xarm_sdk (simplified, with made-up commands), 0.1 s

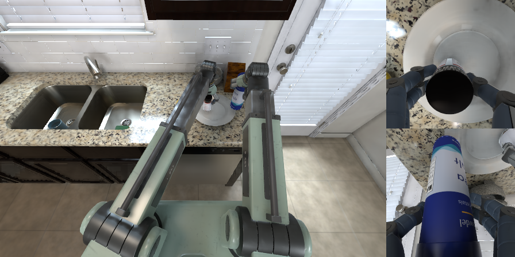R 674 -243 210, 64 -8 -77, 12 99 0, 59, tips 0 -43 145, 12 34 147, -12 33 147. L 698 -82 78, 16 -6 -99, -36 -93 0, 41, tips 0 29 145, 12 -28 147, -12 -28 146. Camera 34 0 727, 58 0 -81, 1 -100 0
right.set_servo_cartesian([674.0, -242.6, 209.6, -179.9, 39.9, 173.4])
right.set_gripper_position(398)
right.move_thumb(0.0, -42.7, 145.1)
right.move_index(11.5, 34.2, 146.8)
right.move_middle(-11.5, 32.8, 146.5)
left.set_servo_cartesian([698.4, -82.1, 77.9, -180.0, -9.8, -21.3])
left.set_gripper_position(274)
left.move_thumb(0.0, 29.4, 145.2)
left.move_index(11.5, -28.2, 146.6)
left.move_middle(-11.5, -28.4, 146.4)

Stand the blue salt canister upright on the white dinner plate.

right.set_servo_cartesian([673.8, -242.6, 210.0, -179.9, 39.9, 173.4])
right.set_gripper_position(297)
right.move_thumb(0.0, -31.7, 144.0)
right.move_index(11.5, 24.9, 145.5)
right.move_middle(-11.5, 25.6, 145.4)
left.set_servo_cartesian([698.5, -81.6, 72.8, -179.9, -9.8, -21.3])
left.set_gripper_position(171)
left.move_thumb(0.0, 21.3, 143.2)
left.move_index(11.5, -21.4, 145.3)
left.move_middle(-11.5, -21.6, 144.7)
